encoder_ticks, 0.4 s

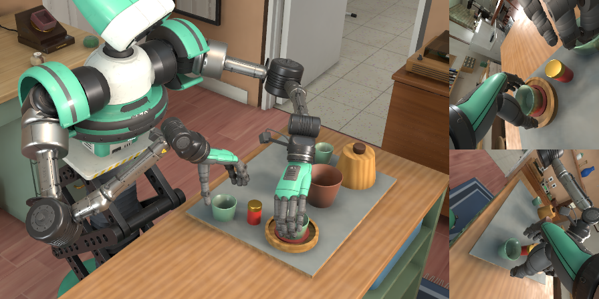R joints 58 32 -41 121 73 -84 -28, 412 -8 973, 27 3 -96, -3 100 3, 85, tips 15 -3 125, 21 97 125, 4 97 126, -12 98 122, -27 94 107. L joints 85 39 -73 90 85 -58 -36, 576 63 935, 29 5 -96, -21 98 -1, 86, tips 15 4 124, 21 -97 125, 4 -97 126, -12 -97 122, -28 -98 106. Torso joints 210. Base. Camera 1215 -888 1877, -56 62 -55, 73 69 3
2710,2416,1578,3427,2874,1089,1729,85,15,-3,125,21,97,125,4,97,126,-12,98,122,-27,94,107,3013,2493,1223,3076,3021,1385,1639,86,15,4,124,21,-97,125,4,-97,126,-12,-97,122,-28,-98,106,210,0,0,2048

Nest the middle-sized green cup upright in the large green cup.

2704,2402,1563,3419,2861,1105,1713,85,15,-3,125,21,96,126,4,97,126,-12,98,122,-28,98,106,3076,2558,1271,3119,3097,1296,1635,86,15,4,124,21,-97,125,4,-98,126,-12,-97,122,-28,-98,106,209,0,0,2048
